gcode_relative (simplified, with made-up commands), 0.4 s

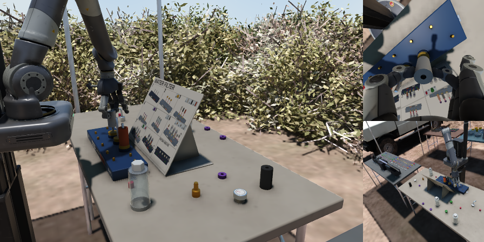R 310 312 142, 0 -1 -100, 50 87 0, 30, tips 0 -28 157, 30 102 174, 0 25 160, -30 102 174. Base. Camera 256 -973 518, 27 91 -31, 96 -29 -2

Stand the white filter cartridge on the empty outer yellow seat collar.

G91 G1 X0.1 Y-0.3 Z-22.7 A0.0 B0.0 C0.0 S14.9
